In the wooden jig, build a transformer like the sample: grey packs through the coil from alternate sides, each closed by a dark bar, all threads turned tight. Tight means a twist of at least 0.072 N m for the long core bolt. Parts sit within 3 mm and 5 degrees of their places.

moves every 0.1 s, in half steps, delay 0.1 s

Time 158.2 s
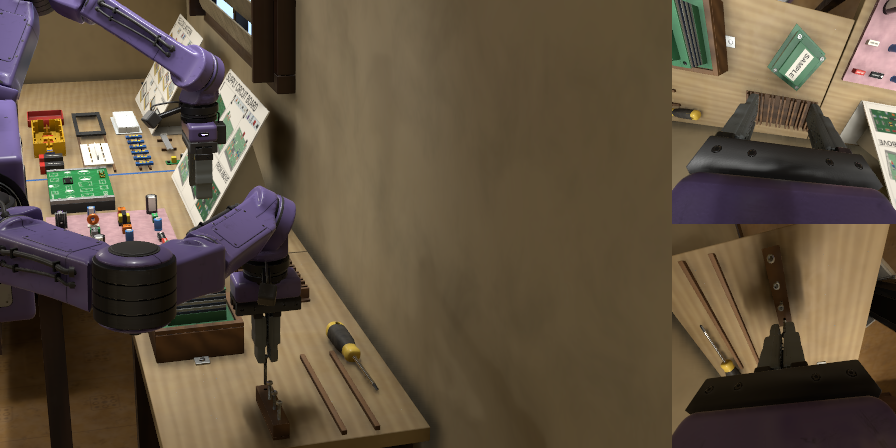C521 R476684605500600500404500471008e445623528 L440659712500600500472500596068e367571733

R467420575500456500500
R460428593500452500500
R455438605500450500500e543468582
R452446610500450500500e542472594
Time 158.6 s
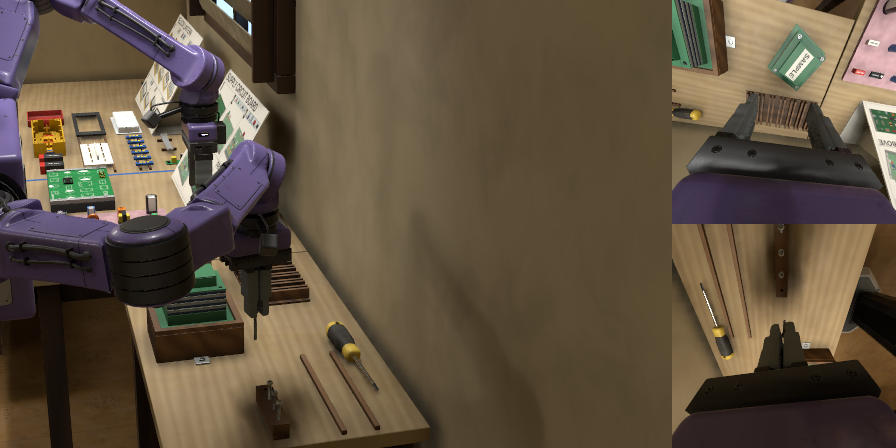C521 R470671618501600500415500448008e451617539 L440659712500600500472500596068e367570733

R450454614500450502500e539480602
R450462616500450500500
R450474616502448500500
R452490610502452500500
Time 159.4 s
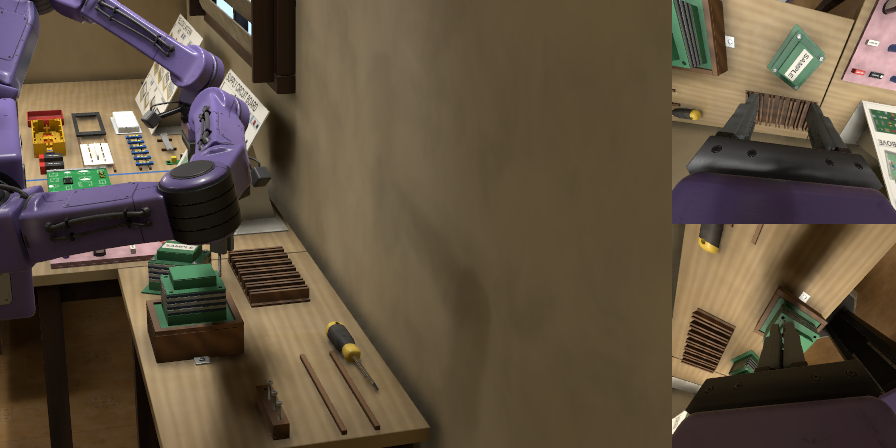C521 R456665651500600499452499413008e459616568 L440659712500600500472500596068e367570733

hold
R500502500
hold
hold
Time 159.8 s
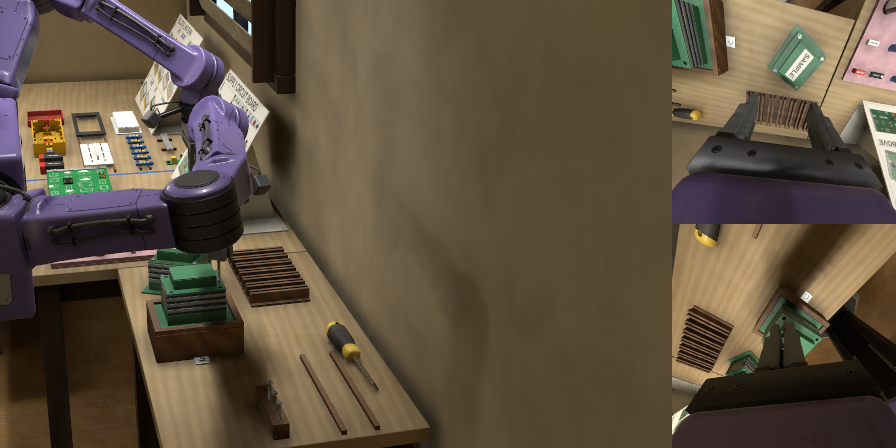C521 R456667651500600500452500412008e459617567 L440659712500600500472500596068e367570733

hold
hold
hold
R502504498
R502508498
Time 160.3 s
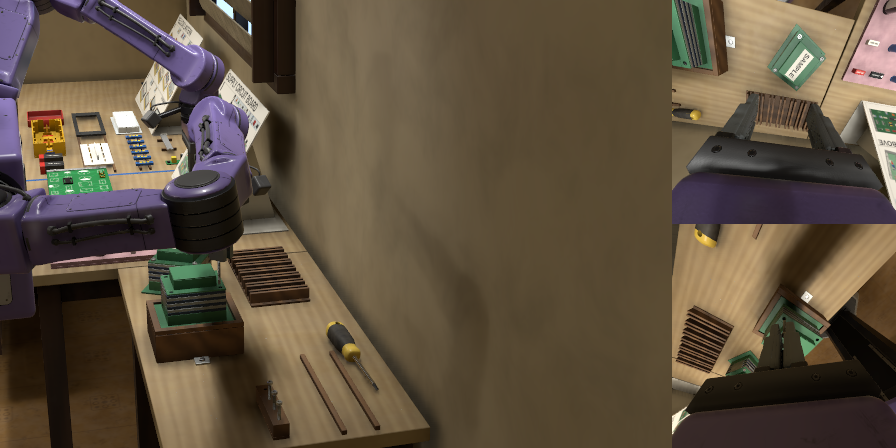C521 R456667651500600500452500412008e459617567 L440659712500600500472500596068e367570733

R502512498
R500512498
R500512498
R500512500
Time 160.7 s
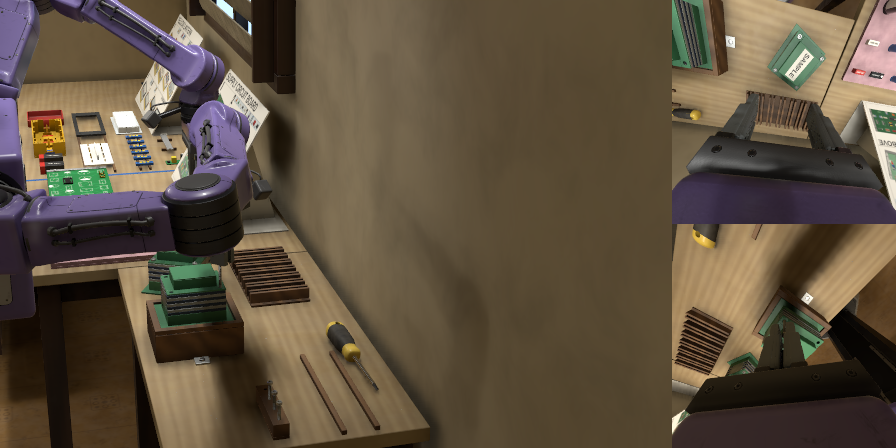C521 R456669651500600500452500412008e459618567 L440659712500600500472500596068e367570733

hold
hold
hold
hold
R500518500
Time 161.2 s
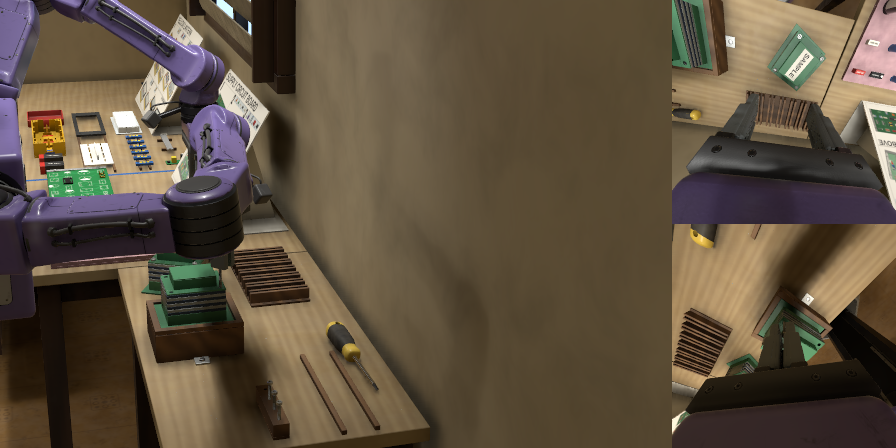C521 R456670651500600500452500412008e460619567 L440659712500600500472500596068e367570733

R500532500
R500532500
hold
hold
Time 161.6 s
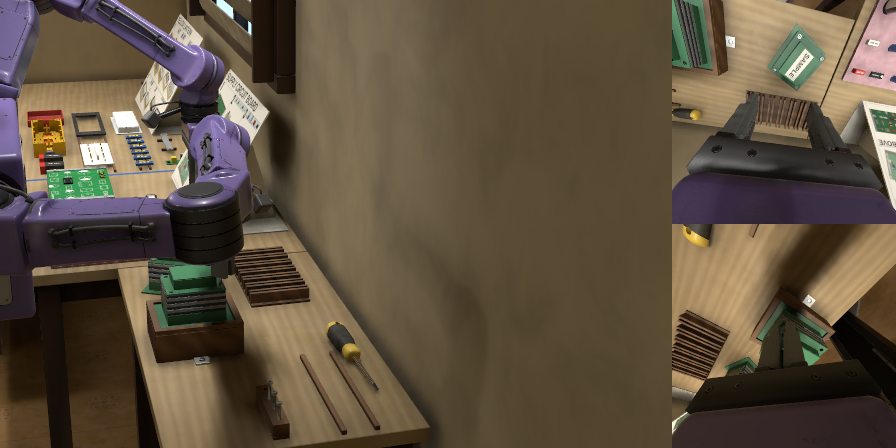C521 R456675651500600500452500412008e460621567 L440659712500600500472500596068e367570733

hold
hold
R500510500
R500520500
R498524498e500520498
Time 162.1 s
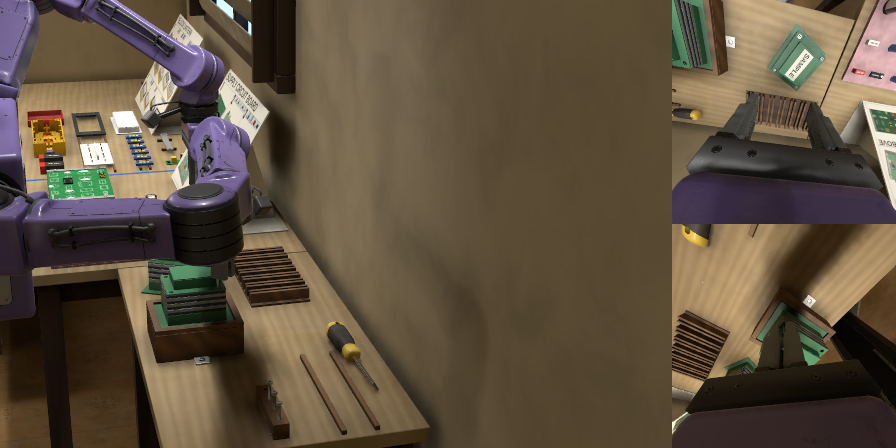C521 R456676651500600500452500412008e460622567 L440659712500600500472500596068e367570733

R498520498e500518500 Le500502502
R500512500
hold
hold
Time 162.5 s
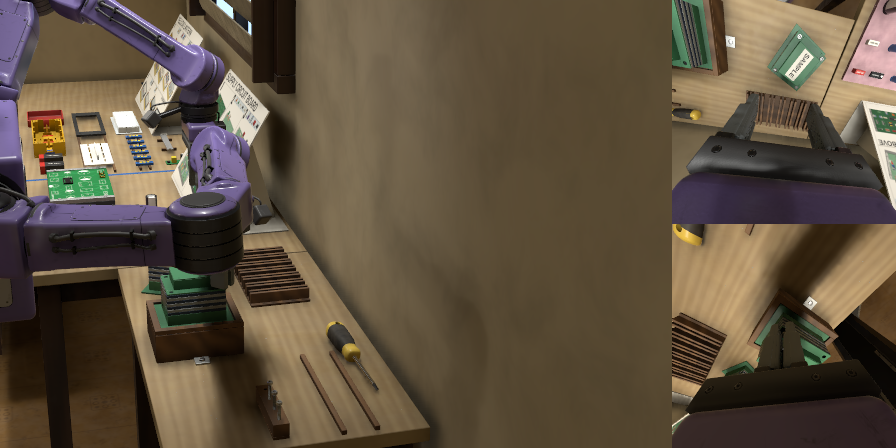C521 R456679651500600500452500412008e460624567 L440659712500600500472500596068e367570733

hold
hold
R500502500500500500510
hold
hold
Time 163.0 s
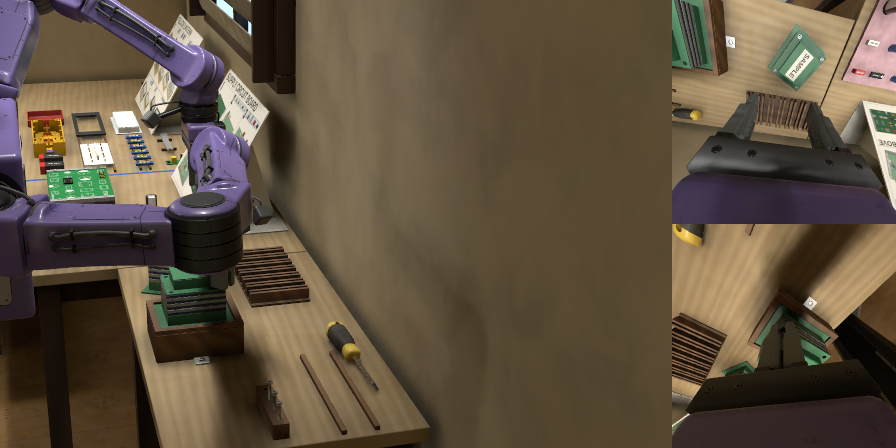C521 R456679651500600500452500412018e460624567 L440659712500600500472500596068e367570733

hold
hold
hold
R500472500500502500500
R503450492500506500500
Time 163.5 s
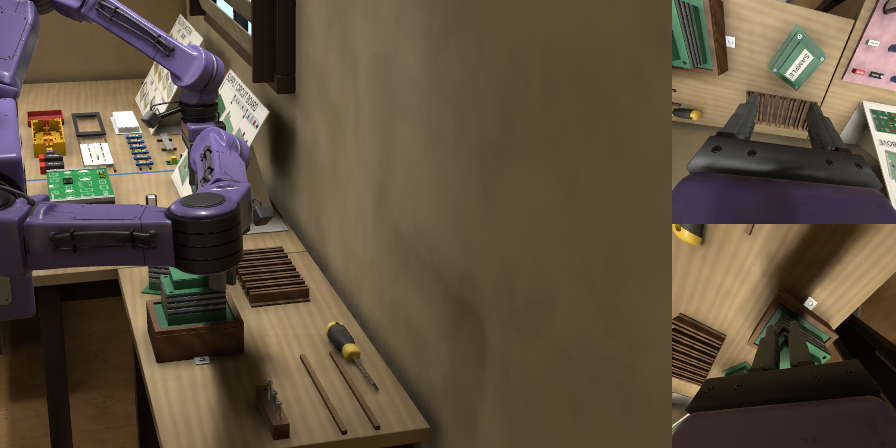C521 R456678651500600500452500412018e460624567 L440659712500600500472500596068e367570733

R518444459500518500500e493468459
R531458420500532500500e485474418
R544482389500544500500e477490394
R551500376500548500500e468500383
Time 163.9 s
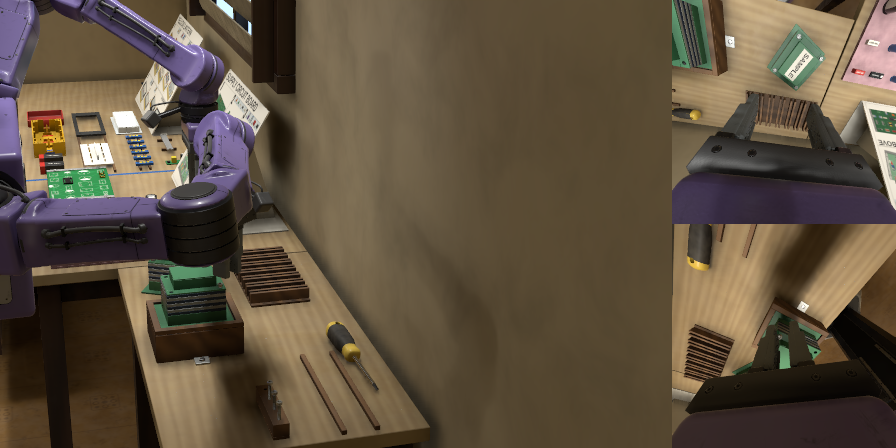C521 R461670640500600501438501421018e458619556 L440659712500600500472500596068e367571733

R551516374500550502500e461510388
R551526376498550502500e455514392
R549534378498550500500e450518401
R549540378498548500500e446524407
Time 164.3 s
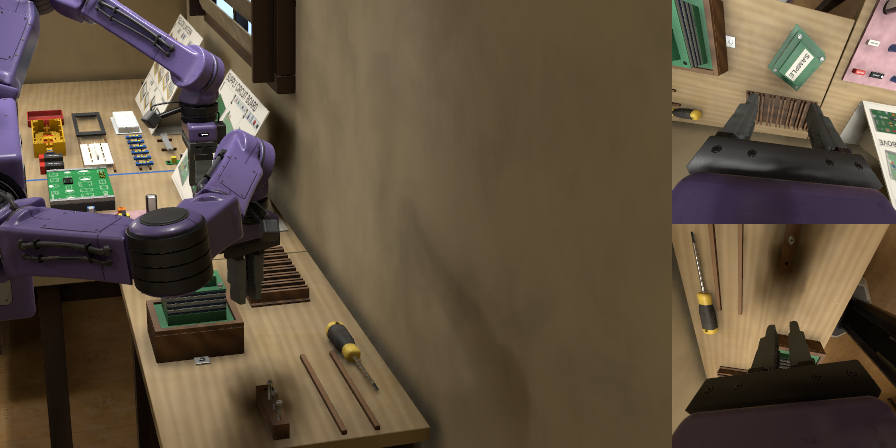C521 R470674619500600501418500443018e451621536 L440659712500600500472500596068e367570733

R546550382498548500500
R543558391498546500500
R531562422498536500500
R516560455498524500500
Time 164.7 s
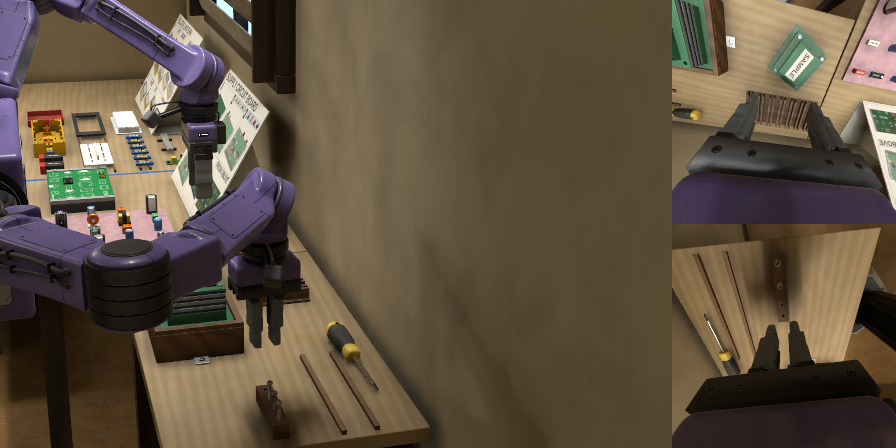C521 R478683600500600500405500468018e442625524 L440659711500600500472500596068e367570733

R506542482
hold
hold
hold
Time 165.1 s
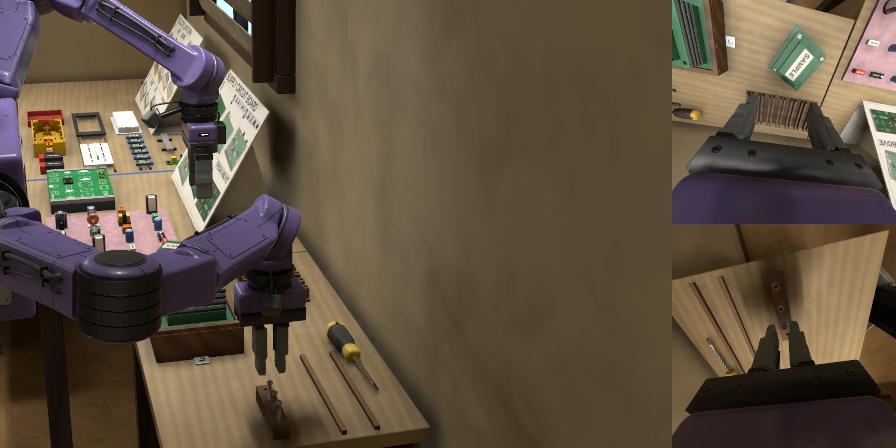C521 R478689598500600500404500472018e441626523 L440659712500600500472500596068e367570733

hold
R500500500
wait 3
R500516500
R500532500
R500536500
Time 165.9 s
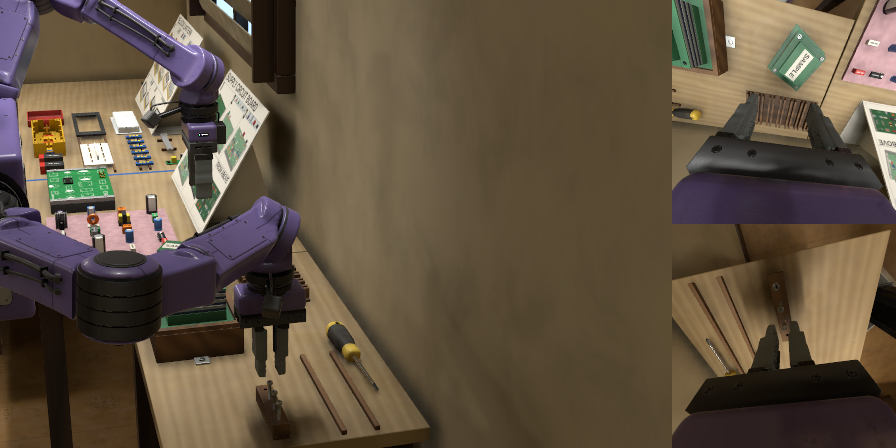C521 R478691598500600500404500472018e441627523 L440659712500600500472500596068e367570733

R500528500
R500514500
R500506500502500500500
hold
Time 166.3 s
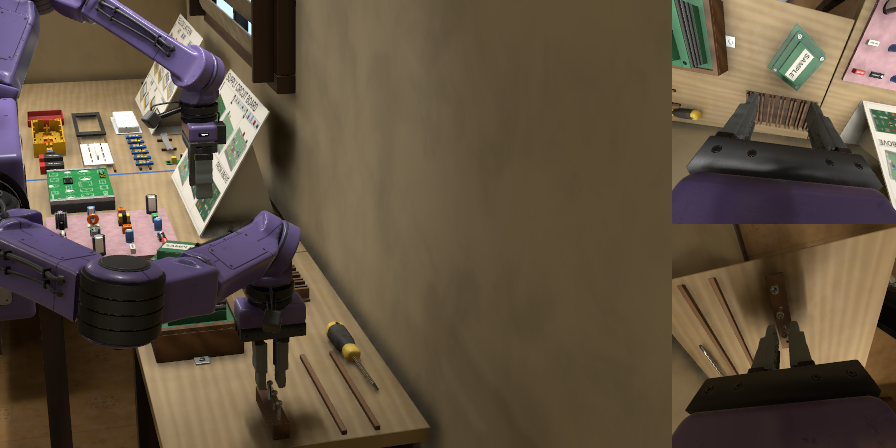C521 R478695598500600500404500472018e441628523 L440659712500600500472500596068e367570733

hold
R500500500
R500500500500500500482
hold
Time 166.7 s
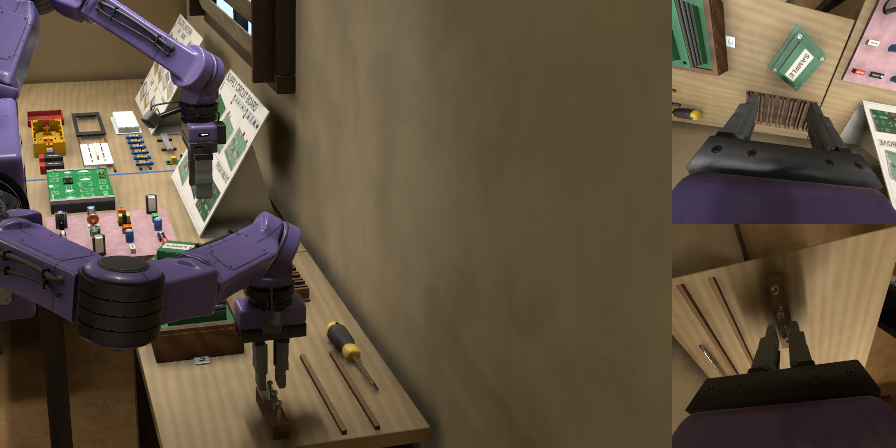C521 R478695598500600500404500472018e441628523 L440659712500600500472500596068e367570733

hold
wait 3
R500482500
R500462500
R500440500e498490496
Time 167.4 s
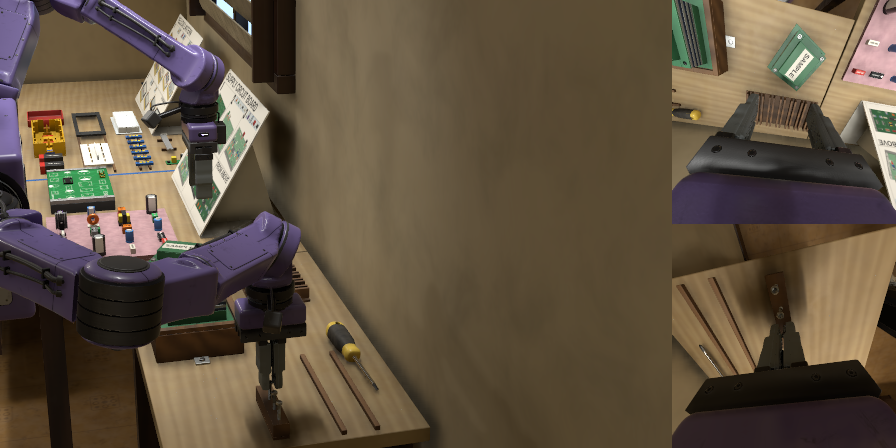C521 R479693598500600500404500472008e441627523 L440659712500600500472500596068e367570733

R494430501500506500500e494482496
R467428507500530500500e493478493
R438430519498558500500
R416436539498580502500
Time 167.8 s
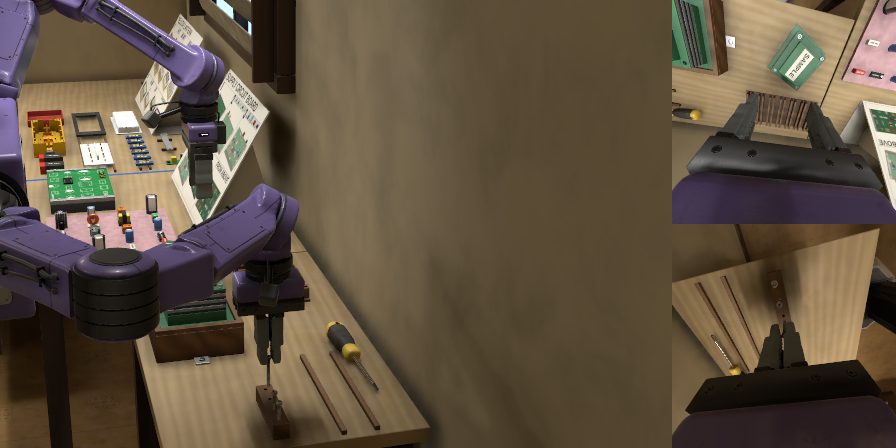C521 R476681598501600501402501482008e440624522 L441659712500600500472500596068e367570733

R407440558500590502500
R407446576500594502500
R408452584500596502500e537444559
R412456591500596502500e540438572
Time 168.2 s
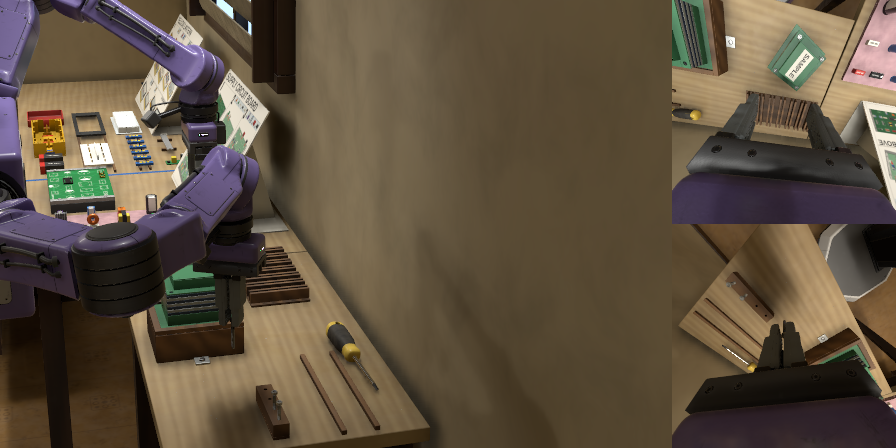C521 R460671608501600500406501535008e444615528 L440659712500600500472500596068e367570733

R416460595502596502500e537432583
R417464599502596500500e532422595
R421468602502598500500e521414606
R425472606502598500500e512416615
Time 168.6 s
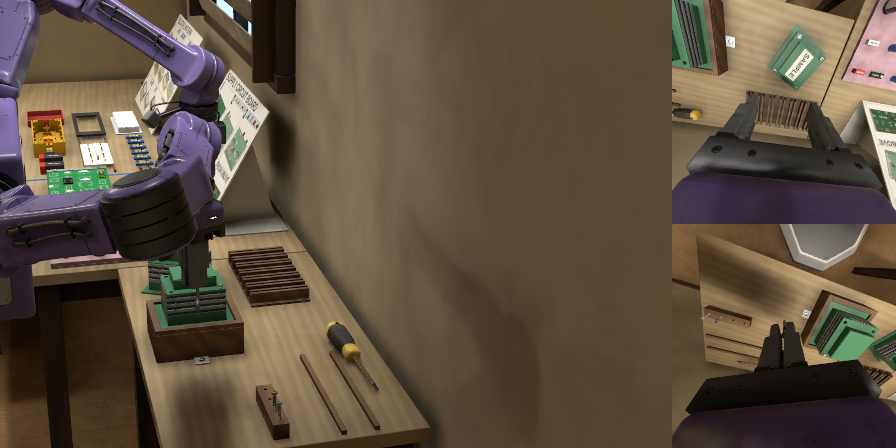C521 R445664625501600500441501581008e449601544 L440659712500600500472500596068e367570733

R428474610502596502500e500416622
R432480615502596502500e489422628
R440486617502596500500e477428630
R460504619502596500500e473446630
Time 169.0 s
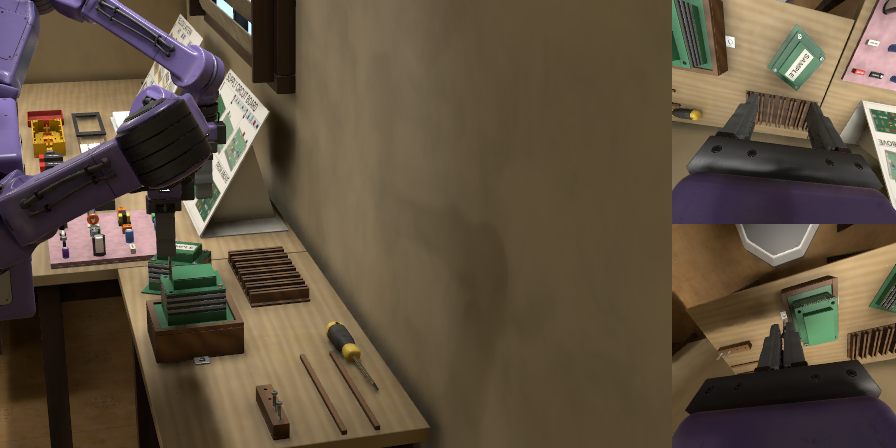C521 R433660644500600499496501600008e448587566 L440659712500600500472500596068e367570733

R480522613502592500500e472462620
R499540580502568500500e474478590
R508546545504542500500e479484554
R511536515
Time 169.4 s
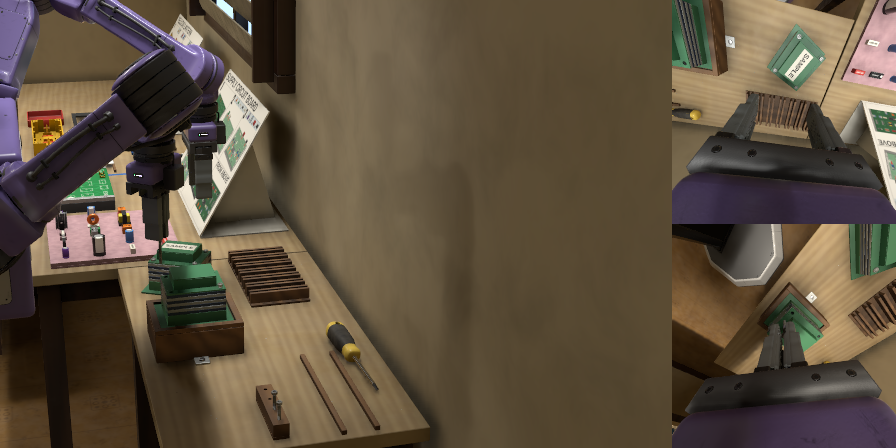C521 R429664661500600498543501590008e443582584 L440659712500600500472500596068e367570733

hold
hold
hold
R500500502
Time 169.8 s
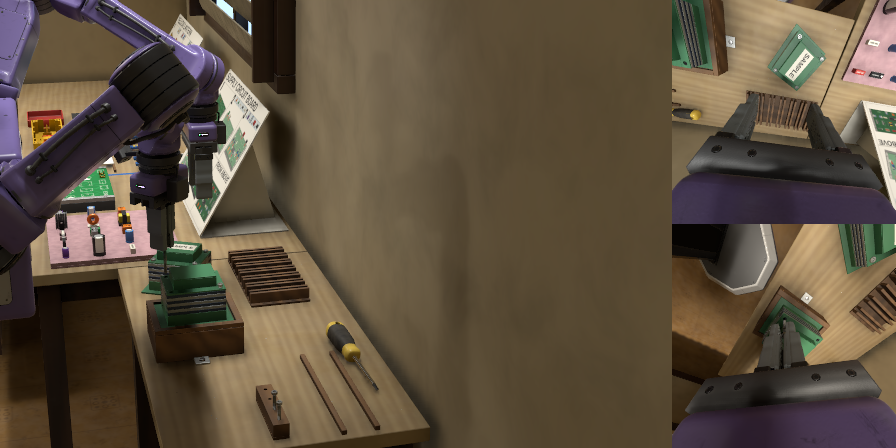C521 R430667662500600500548500588008e443581584 L440659711500600500472500596068e367570733

hold
hold
hold
hold
R498504500
